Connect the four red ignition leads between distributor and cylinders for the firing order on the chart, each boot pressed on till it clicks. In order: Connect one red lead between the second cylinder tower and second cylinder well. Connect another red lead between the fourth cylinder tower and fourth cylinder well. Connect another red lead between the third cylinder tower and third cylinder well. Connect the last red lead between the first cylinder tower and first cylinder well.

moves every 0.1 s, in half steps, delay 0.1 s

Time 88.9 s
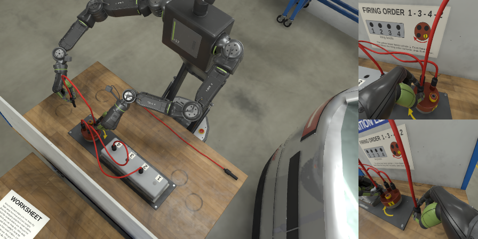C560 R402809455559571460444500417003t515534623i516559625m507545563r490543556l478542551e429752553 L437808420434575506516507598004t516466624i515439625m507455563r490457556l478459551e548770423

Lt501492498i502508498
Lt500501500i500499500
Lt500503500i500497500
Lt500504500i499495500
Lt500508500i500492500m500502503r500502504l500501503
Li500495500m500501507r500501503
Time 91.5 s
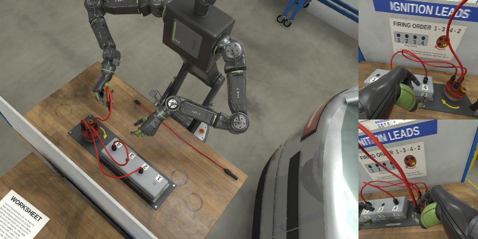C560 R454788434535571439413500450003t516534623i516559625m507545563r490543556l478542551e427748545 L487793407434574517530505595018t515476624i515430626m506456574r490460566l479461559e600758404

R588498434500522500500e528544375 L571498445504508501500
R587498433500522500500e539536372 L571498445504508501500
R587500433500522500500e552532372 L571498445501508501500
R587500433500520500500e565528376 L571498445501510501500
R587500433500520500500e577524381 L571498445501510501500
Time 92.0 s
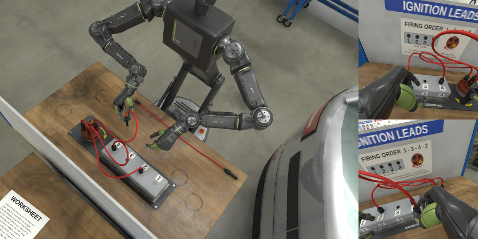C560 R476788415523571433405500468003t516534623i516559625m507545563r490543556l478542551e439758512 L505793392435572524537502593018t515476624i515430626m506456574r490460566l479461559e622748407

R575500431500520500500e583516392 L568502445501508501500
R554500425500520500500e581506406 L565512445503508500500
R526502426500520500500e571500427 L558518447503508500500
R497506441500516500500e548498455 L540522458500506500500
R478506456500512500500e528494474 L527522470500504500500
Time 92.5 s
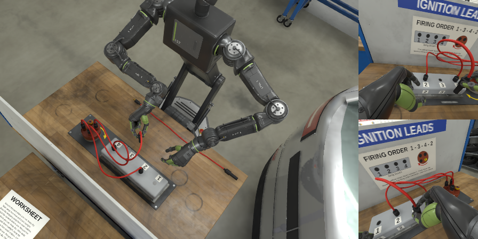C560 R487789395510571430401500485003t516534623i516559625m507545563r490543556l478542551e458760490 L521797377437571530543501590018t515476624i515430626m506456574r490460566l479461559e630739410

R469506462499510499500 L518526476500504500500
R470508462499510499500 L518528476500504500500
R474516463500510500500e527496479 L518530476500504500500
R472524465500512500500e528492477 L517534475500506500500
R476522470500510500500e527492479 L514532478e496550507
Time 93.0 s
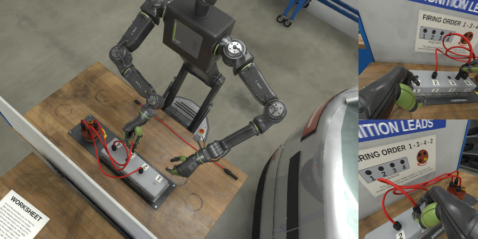C560 R479793384503571430400500495003t516534623i516559625m507545563r490543556l478542551e464758485 L526806370438571533547500588018t515476624i515430626m506456574r490460566l479461559e629741409

R482518481500506500500 L510524485501504501500e496542507
R490510494 L507512493e496526504
L501502501e499508501
R497498503499502501500 Le500500500
hold
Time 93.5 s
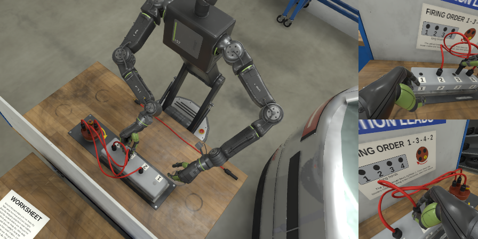C560 R476796381501571430400500498003t516534623i516559625m507545563r490543556l478542551e466758483 L528810367438570535549500587018t515476624i515430626m506456574r490460566l479461559e629747410

L499496501
R499500501
R494506500497500500500
R490512499496500502500
R489514498496500502500
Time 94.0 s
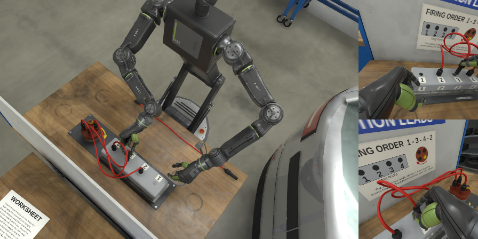C560 R475798381500570428400499499003t516534623i516559625m507545563r490543556l478542551e467759483 L528810367438570535549500587018t515476624i515430626m506456574r490460566l479461559e628747410

R492512500496500502500
hold
hold
R500496503
hold
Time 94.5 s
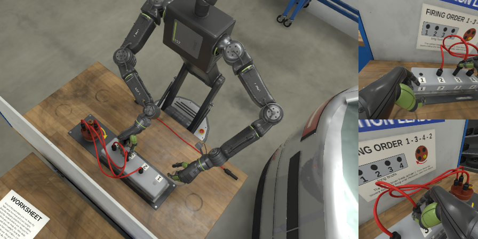C560 R474800380500569427400498499005t516533624i516559625m507545563r490543556l478542551e467760484 L528810367438570535549500587018t515476624i515430626m506456574r490460566l479461559e628747410

hold
Rt503531486i506470485
R499496504
hold
hold
hold
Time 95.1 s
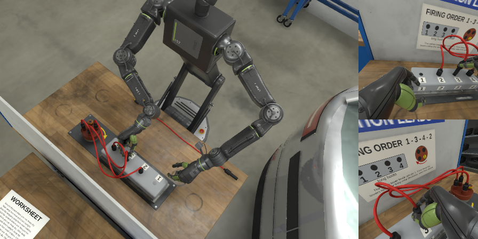C560 R474799380499569427400498499006t515532624i516560625m507545563r490543556l478542551e467760484 L528810367438570535549500587018t515476624i515430626m506456574r490460566l479461559e628747410

R500500503
R500502503
R500508503
R499512504
R499512504
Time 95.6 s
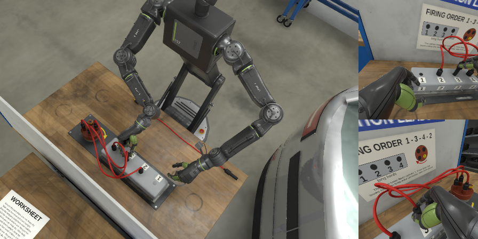C560 R474800380500568427400498499007t515531624i516561625m507545563r490543556l478542551e467761484 L528810367438570535549500587018t515476624i515430626m506456574r490460566l479461559e628747410

R497514506501500499500
hold
hold
R499506504501500499500
R499500504
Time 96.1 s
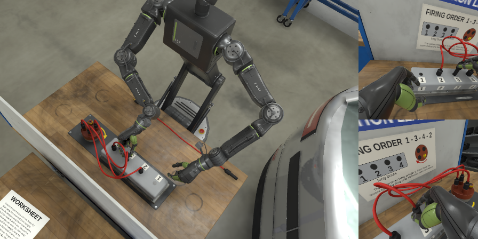C560 R474801380500568427400498498007t516531624i516561625m507545563r490543556l478542551e467761484 L528810367438570535549500587018t515476624i515430626m506456574r490460566l479461559e628747410

R499494504
R500490503
R501490501
hold
R502494504
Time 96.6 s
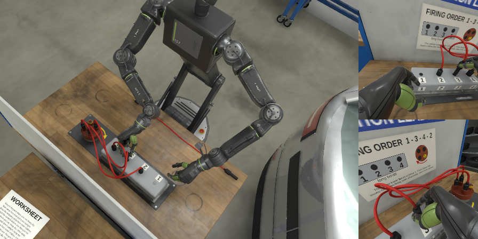C560 R475800380500569427400499499007t515531624i516561625m507545563r490543556l478542551e467761484 L528810367438570535549500587018t515476624i515430626m506456574r490460566l479461559e628747410

hold
hold
R499500501
R500502503499500499500
R500508503498500496500
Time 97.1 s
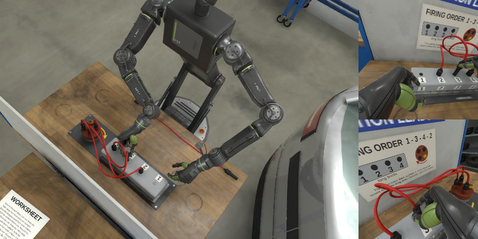C560 R475800380500568427400499499007t515531624i516561625m507545563r490543556l478542551e467761484 L528810367438570535549500587018t515476624i515430626m506456574r490460566l479461559e628747410

R496510504498500496500e500500500
R496510504497500497500
R497506503
R499504504
hold
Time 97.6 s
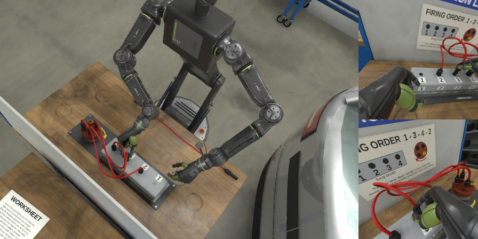C560 R474802380502567426400501499007t515531624i516561625m507545563r490543556l478542551e467762485 L528810367438570535549500587018t515476624i515430626m506456574r490460566l479461559e628747410

hold
hold
R499502504
R500510503
R500518503
R500522503
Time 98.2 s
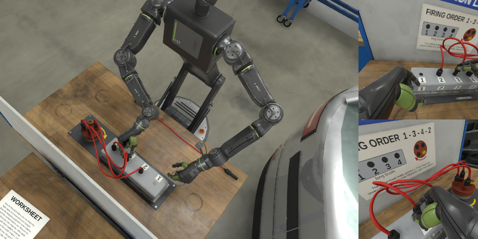C560 R474805380502567426400501499007t515531624i516561625m507545563r490543556l478542551e468763485 L528810367438570535549500587018t515476624i515430626m506456574r490460566l479461559e628747410

R499526504501500499500
R499532504
R502534504
R502542504
R500544503
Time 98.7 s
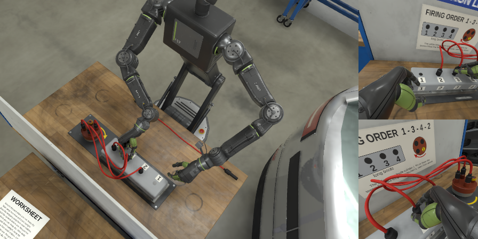C560 R474810380502567426400501499007t517531624i516561625m507545563r490543556l478542551e470766485 L528810367438570535549500587018t515476624i515430626m506456574r490460566l479461559e628747410

R501536501
R502524504
R502522504
hold
hold
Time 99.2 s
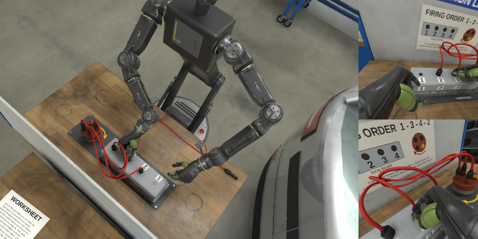C560 R474812380502567425400501499007t517531624i516561625m507545563r490543556l478542551e471767485 L528810367438570535549500587018t515476624i515430626m506456574r490460566l479461559e628747410

hold
R500518503
R500508503e500494497
R500498503
R500492503
R500488503
R500488503
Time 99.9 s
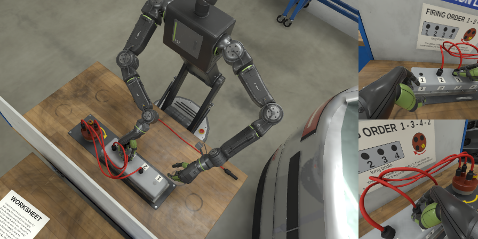C560 R474811380502568427400502499008t515531624i516561625m507545563r490543556l478542551e470765485 L528810367438570535549500587018t515476624i515430626m506456574r490460566l479461559e628747410

hold
hold
Rt505533486i506468484
Rt504526491i504475490
Rt501509498i501491498
